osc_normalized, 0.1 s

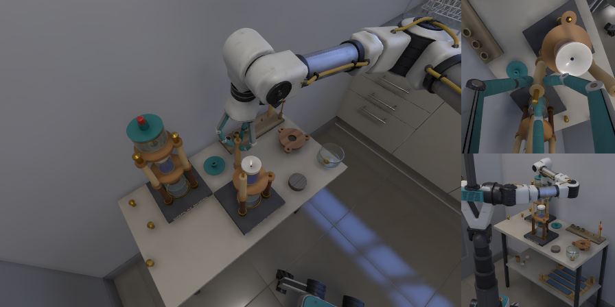R 551 -325 307, 10 -3 -99, 1 100 -3, 17, tips 0 -15 199, 12 7 199, -13 8 199. Base. Camera 395 33 835, 26 -50 -83, -92 -40 -4

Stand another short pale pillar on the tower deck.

[0.003, -0.001, -0.015, 0.000, 0.000, 0.000, 0.97, 0.000, 0.000, 0.000, 0.000, 0.000, 0.000, 0.000, 0.000, 0.000, 0.000, 0.000, 0.000]
